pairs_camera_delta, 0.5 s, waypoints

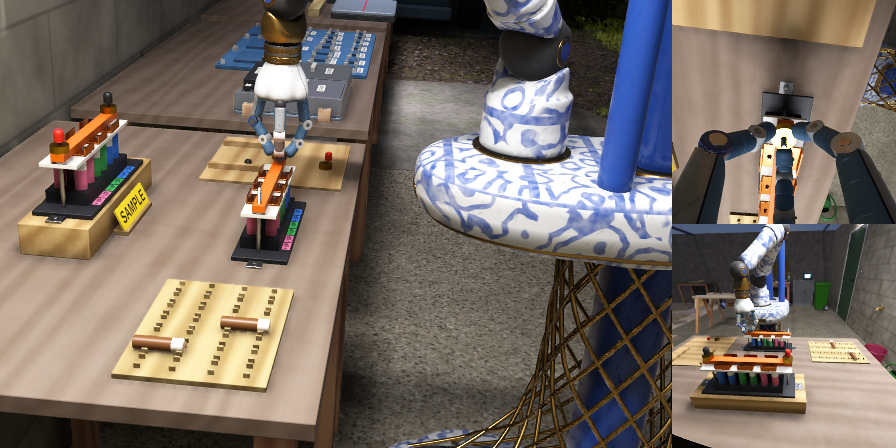R -94 -124 1447, -6 91 40, 87 24 -42, 20, tips 0 -18 147, 15 9 148, -16 9 147. Base. Camera 557, 5 -92 -39

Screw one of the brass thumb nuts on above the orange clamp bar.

position x=+0 y=+1 z=+0 rotation rx=+0.0 ry=-0.1 rz=+0.0 grip=-15 thumb thumb_x=+0 thumb_y=+12 thumb_z=-5 index index_x=-14 index_y=-10 index_z=-8 middle middle_x=+14 middle_y=-9 middle_z=-8 | base forward=+0 left=+0 turn_left=+0.0
